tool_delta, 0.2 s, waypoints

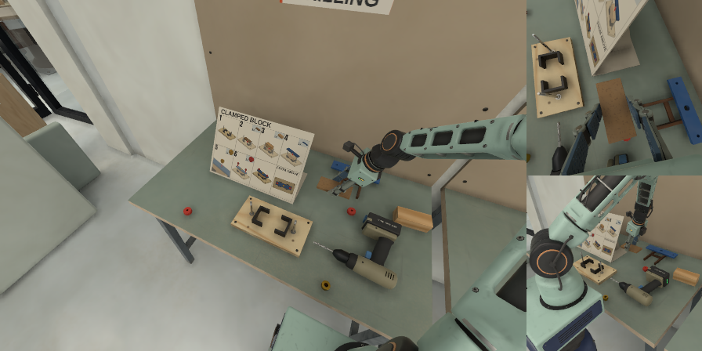R 263 622 500, -29 91 28, 46 -13 88, 55. Base. Head 26 49. Camera 772, 0 75 66, 100 0 0

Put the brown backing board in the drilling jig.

R561410492502502500488 B500500500 E499500
